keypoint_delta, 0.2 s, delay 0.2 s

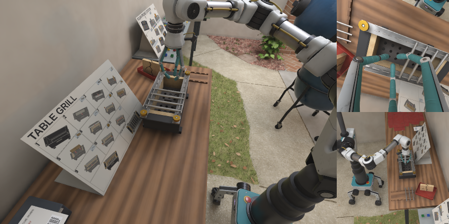R 34 434 683, 1 100 -1, -37 -1 -93, 25, tips 0 -19 200, 16 10 200, -16 9 199. Base. Camera 1462, 2 70 71, 100 -3 0

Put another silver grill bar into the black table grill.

R539502626521500484479500518t500499500i500500500m501501500 B500500500
